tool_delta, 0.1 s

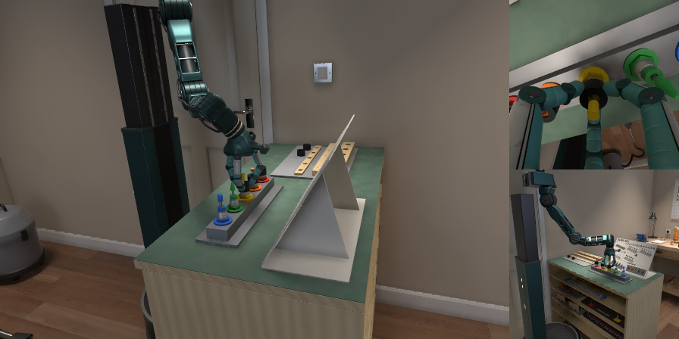R -58 382 966, 0 100 0, -95 0 -31, 28, tips 0 -23 151, 18 11 151, -19 11 152. Base. Camera 1332, -2 33 94, 100 7 0

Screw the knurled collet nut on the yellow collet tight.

R500500500500500558485t500524487i471483480m531482479 B500500500
